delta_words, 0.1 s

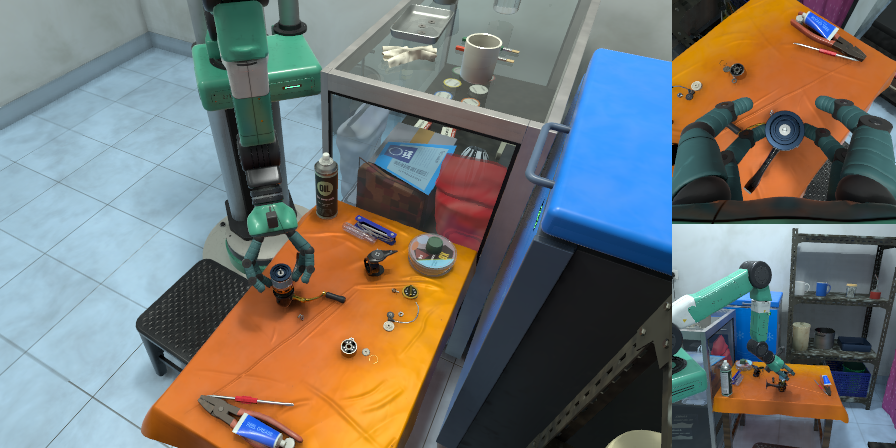R -102 693 512, 17 74 -65, -97 0 -25, 68, tips 18 -41 144, 18 42 144, -18 26 145, -18 -26 144. Camera 792, 0 72 69, 100 0 0

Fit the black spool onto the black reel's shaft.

R down 5 tipaway 0 open 1t500500499i500500500m500499501r500501502
